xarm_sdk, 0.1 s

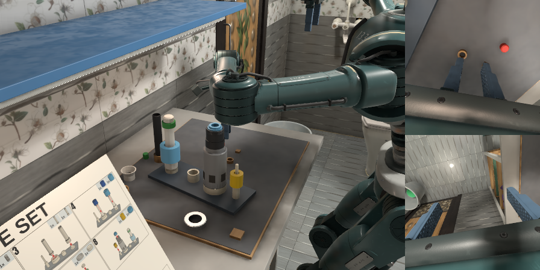R 309 -298 1191, 0 0 -100, 0 100 0, 110. L 437 137 949, -1 0 -100, 25 -97 0, 31. Base. Camera 67 1016 1427, 40 -79 -46, -89 -45 -1
right.set_servo_cartesian([309.2, -297.8, 1190.6, -180.0, 0.0, 180.0])
right.set_gripper_position(850)
left.set_servo_cartesian([436.6, 136.8, 949.1, -180.0, 0.5, 14.7])
left.set_gripper_position(238)
base.move(0.0, 0.0, 0.0)

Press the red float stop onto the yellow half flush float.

right.set_servo_cartesian([309.1, -297.7, 1190.7, -180.0, 0.0, 180.0])
left.set_servo_cartesian([460.8, 100.7, 918.1, -179.9, 0.2, 9.3])
